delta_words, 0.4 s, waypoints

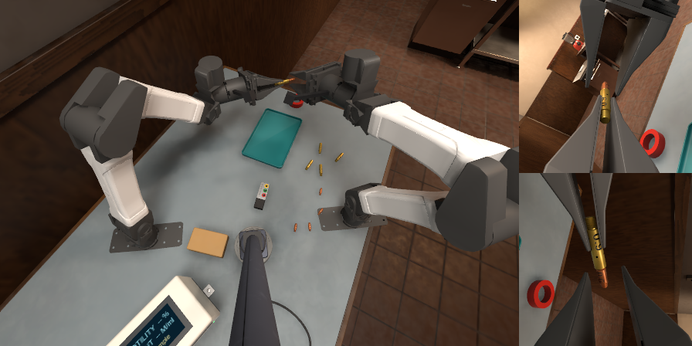R 94 405 508, -46 30 84, -11 -95 29, 30. L 54 408 498, 93 3 38, 13 92 -38, 8. Camera 626, 0 88 47, 100 0 0

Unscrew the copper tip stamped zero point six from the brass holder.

R up 2 tipaway 0 open 14 L down 1 near 1 tipaway 1 close 8
